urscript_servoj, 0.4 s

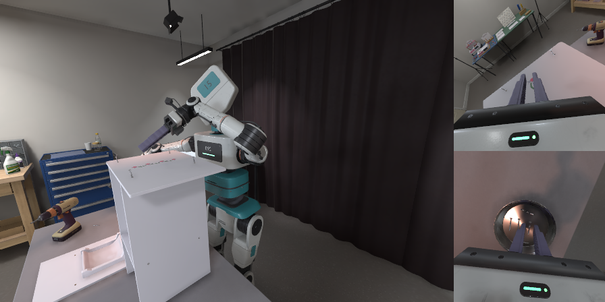R joints 71 65 -110 41 -66 63 -23, 396 -657 27, -5 0 -100, -10 -100 0, 22. L joints 115 33 -69 115 -109 93 42, 507 70 574, 81 -18 -56, -43 -83 -35, 18. Torso joints 400. Base. Camera 768 771 703, -68 -70 -22, -71 71 -3
servoj([1.2319, 1.1293, -1.9214, 0.7093, -1.1566, 1.0911, -0.4054]) # right
rq_move(212) # right
servoj([2.0039, 0.5792, -1.2037, 2.0007, -1.9087, 1.6153, 0.7413]) # left
rq_move(218) # left
set_torso([0.400])
set_base([0.000, 0.000, 0.0000])

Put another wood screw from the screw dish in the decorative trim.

servoj([1.2263, 1.1227, -1.9215, 0.7010, -1.1552, 1.0866, -0.4069]) # right
rq_move(255) # right
servoj([2.0044, 0.5762, -1.2046, 1.9974, -1.9092, 1.6155, 0.7407]) # left
set_base([0.000, 0.000, 0.0001])
